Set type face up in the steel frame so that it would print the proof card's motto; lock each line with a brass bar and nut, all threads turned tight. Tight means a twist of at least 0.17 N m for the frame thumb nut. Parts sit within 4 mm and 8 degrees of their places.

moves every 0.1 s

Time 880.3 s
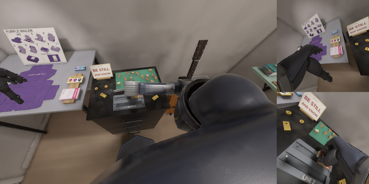C557 R482638337499600500481500598010t515529624i515564625m507544567r490541559l478541554e564603323 L382577302500600500551500414096t515512623i521394624m504394625r487393622l472396602e374568217 E469557

R506506491500508498500
R503504495500503499500
R501503498
hold
hold
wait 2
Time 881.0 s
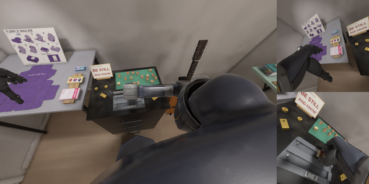C557 R482640335500600500486500599010t515529624i515564625m507544567r490541559l478541554e562605322 L382577302500600500551500414096t515512623i521394624m504394625r487393622l472396602e374568217 E469557

R502506500
R502511500500501500500
R502513499
R501512499
R502510500
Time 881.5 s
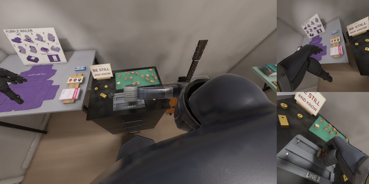C557 R483645335500600500487500599010t515529624i515564625m507544567r490541559l478541554e564607320 L382577302500600500551500414096t515512623i521394624m504394625r487393622l472396602e374568217 E469557

R502507500
R502504499
R502502499
hold
hold
